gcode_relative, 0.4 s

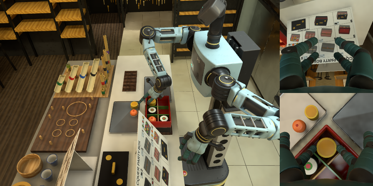R 360 -56 917, 28 -38 -88, -80 -60 0, 112, tips 18 -79 125, 19 80 124, -19 30 132, -19 -30 132. L 298 481 1120, 32 -12 -94, 35 94 0, 34, tips 19 25 131, 19 -25 131, -19 -25 131, -19 25 131. Base. Camera 490 948 1898, -5 -73 -68, -99 11 -5

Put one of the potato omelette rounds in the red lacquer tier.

T1 G91 G1 X0.5 Y-0.1 Z-5.3
T2 G91 G1 X0.0 Y0.0 Z0.0 A0.0 B0.0 C0.0 S33.9
